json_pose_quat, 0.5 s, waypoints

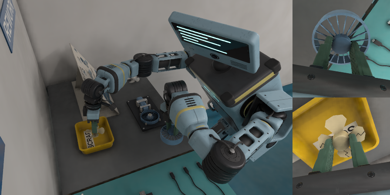R 699 -76 896, 10 4 -99, 24 97 6, 28. L 391 82 928, 0 0 -100, -35 93 1, 31. Base. Camera 725 701 1648, -26 -74 -62, -94 33 0
{"right": {"position": [0.699, -0.076, 0.896], "rotation": [0.050, 0.121, 0.991, 0.026], "gripper": 0.028}, "left": {"position": [0.391, 0.082, 0.928], "rotation": [0.001, 0.180, -0.984, -0.002], "gripper": 0.031}, "base": [0.000, 0.000, 0.000]}

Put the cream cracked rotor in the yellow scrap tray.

{"right": {"position": [0.701, -0.081, 0.881], "rotation": [0.045, 0.123, 0.991, 0.025], "gripper": 0.000}, "left": {"gripper": 0.000}}
